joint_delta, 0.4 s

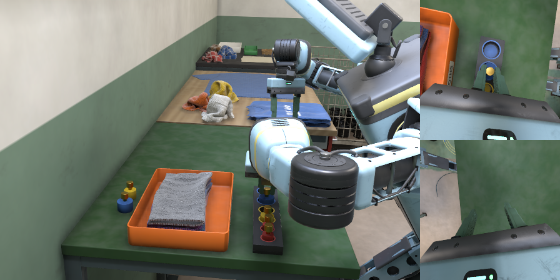R joints 115 64 -57 135 112 -104 145, 345 -246 156, -4 14 -99, 94 34 1, 61. L joints 125 51 -96 132 -85 57 -11, 386 90 56, 0 -49 -87, -100 1 0, 17. Torso joints 336. Base. Camera 395 1073 530, 13 -93 -33, -99 -15 2

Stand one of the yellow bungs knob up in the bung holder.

L501499500500501501501514 B500500500
